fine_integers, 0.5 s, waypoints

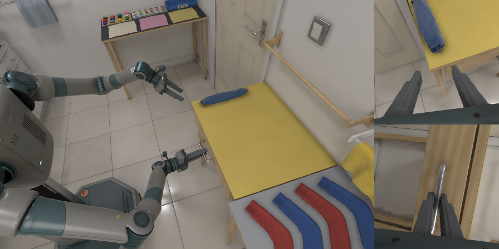R 757 -20 684, 96 20 -20, 20 3 98, 12. L 733 282 848, 65 -14 -75, -21 -98 0, 60. Base. Camera 582 -583 1641, 12 63 -77, 95 -29 -9
75651,-2028,68351,12508,15217,12513,1241,73287,28166,84793,28524,-3109,10880,6010,0,0,0

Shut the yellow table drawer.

76670,-1804,68327,12412,15307,12397,856,73297,28200,84765,28522,-3106,10876,6010,8,8,1
